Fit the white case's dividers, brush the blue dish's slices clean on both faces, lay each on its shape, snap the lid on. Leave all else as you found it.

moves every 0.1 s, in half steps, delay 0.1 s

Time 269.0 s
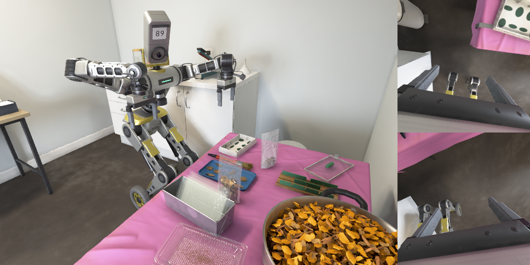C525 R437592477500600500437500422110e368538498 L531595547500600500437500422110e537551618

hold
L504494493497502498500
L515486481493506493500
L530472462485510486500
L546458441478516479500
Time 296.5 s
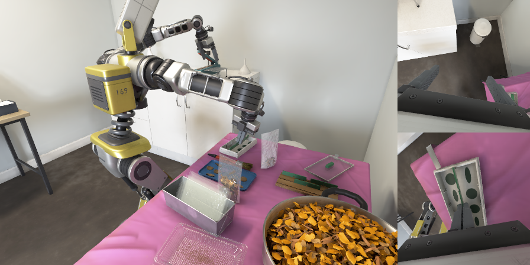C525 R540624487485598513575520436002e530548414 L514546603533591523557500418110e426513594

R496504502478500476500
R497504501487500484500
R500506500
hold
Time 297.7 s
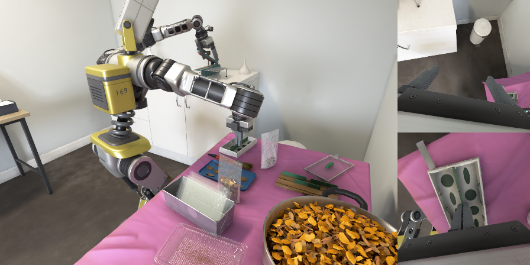C525 R539627487500600500576500435002e532553418 L513545603533591523557500418110e426513594

hold
R498506499500500500511
R498500499
hold
hold
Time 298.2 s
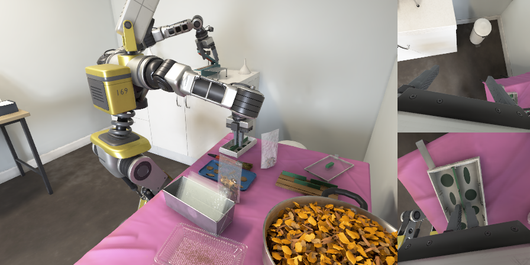C525 R539627487500600500576500435013e532553418 L514546603533591523557500418110e426513594

hold
hold
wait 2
R500484500
R499464497500502500500
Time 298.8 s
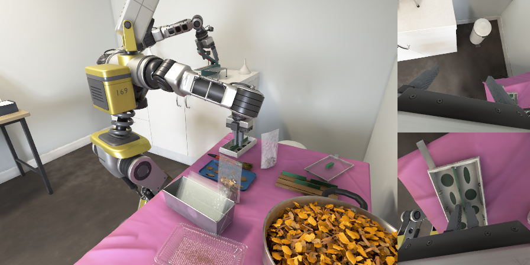C525 R539625487500600500576500435013e532553417 L514546603533591523557500418110e426513594

R490442489500512500500
R480428475499522502500
R480416461499528502500
R485414450500530500503
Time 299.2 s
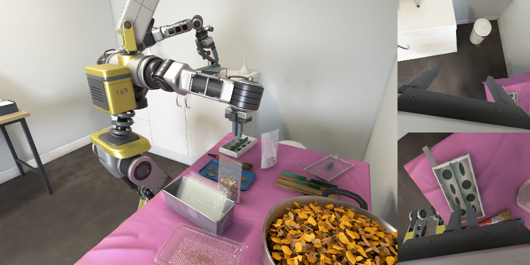C525 R536610482500600500566500425013e529543411 L514546603533591523557500418110e426513594

R493418438500530500500
R503424430500530500500e435418446
R514434423499530502500e425426446
R523444417501530503500e420436455
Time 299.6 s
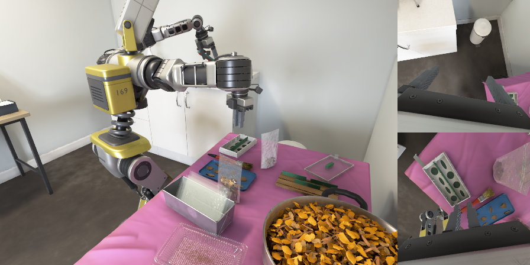C525 R537593467500600500547500412016e515525399 L514546603533591523557500418110e426513594

R531452413500532500500
R538462410500532500500
R545472410499530502500
R551482411499530502500
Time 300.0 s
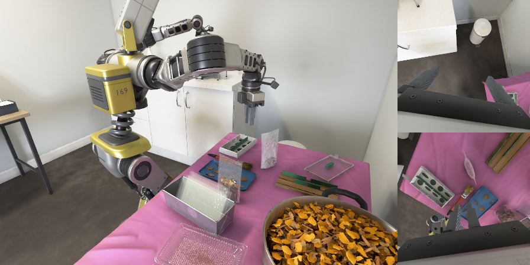C525 R545584447500600501524501403016e499515393 L514546603533591523557500418110e426513594

R555492412500530500500
R557500413498530499500
R560510415498532499500
R564522420498532499500
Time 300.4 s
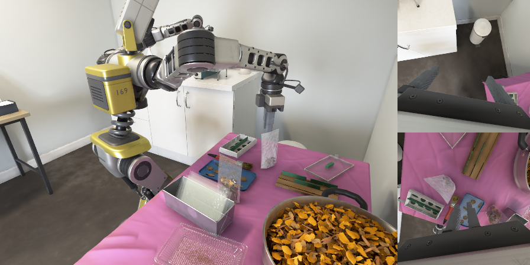C525 R557584428500600501501501400016e497513392 L514546603533591523557500418110e426513594

R569534428498530499500
R569542435500530500500
R568554444500530500500
R568566454498532499500
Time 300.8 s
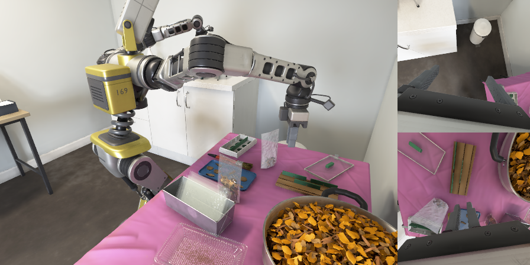C525 R572593413500600501477501403016e505519394 L514546603533591523557500418110e426513594

R566578469498532499500
R560584482498530499500
R551586495498528499500
R543582507500526500500
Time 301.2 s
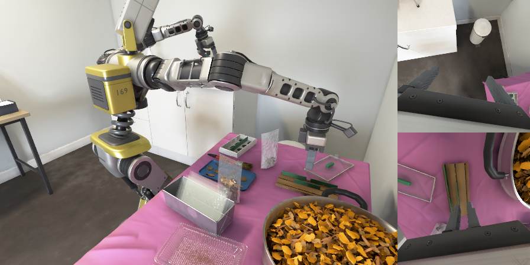C525 R585610407500600500455500411016e518530401 L514546603533591523557500418110e426513594

R530566513500520500500
R516546508498512499500
R507522504
hold
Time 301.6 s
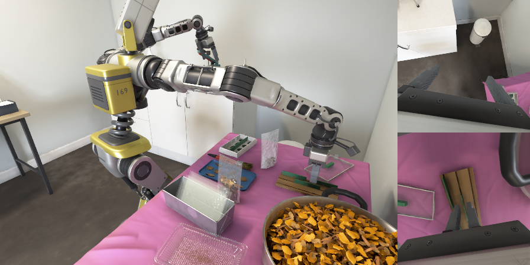C525 R590621409500600500446500416016e524536405 L514546603533591523557500418110e426513594

hold
R500514500
R500526500
R499528502
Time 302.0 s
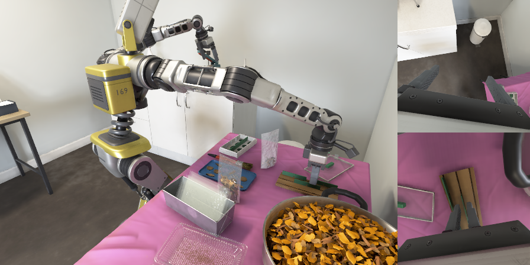C525 R589624409500600500446500416016e524538406 L514546603533591523557500418110e426513594

R501524503
R500514500
R500506500
R500500500500502500500
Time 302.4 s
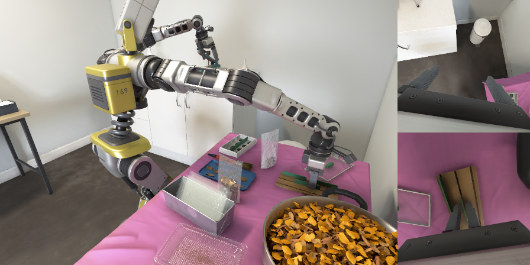C525 R590627409500600500446500416016e525539407 L514546603533591523557500418110e426513594

R500500500500502500484
hold
hold
hold
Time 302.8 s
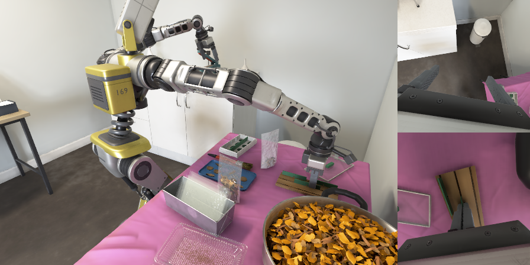C525 R590627409500600500446500416002e525539407 L514546603533591523557500418110e426513594

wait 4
R500484500
R498466499500498500500
R489452495503490502500
R477444492507480507500
